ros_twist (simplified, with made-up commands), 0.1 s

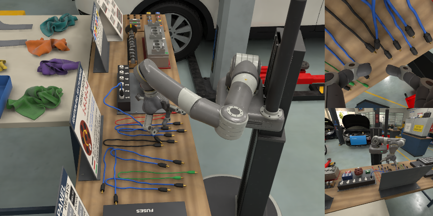R 386 205 90, -24 3 -97, -52 -84 10, 28, tips 0 -27 158, 30 124 157, 0 24 160, -30 125 157. Base. Camera 198 1501 1171, 11 -79 -60, -99 -17 3

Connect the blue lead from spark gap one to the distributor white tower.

twist: {linear: {x: 0.014, y: -0.012, z: -0.055}, angular: {x: 0.04, y: 0.18, z: -0.02}}
gripper: {position: 0.028}
thumb: {thumb_x: 0.000, thumb_y: 0.000, thumb_z: 0.000}
index: {index_x: 0.000, index_y: 0.000, index_z: 0.000}
middle: {middle_x: 0.000, middle_y: 0.000, middle_z: 0.000}
ring: {ring_x: 0.000, ring_y: 0.000, ring_z: 0.000}
cmd_vel: {linear: {x: 0.000, y: 0.000}, angular: {z: 0.00}}
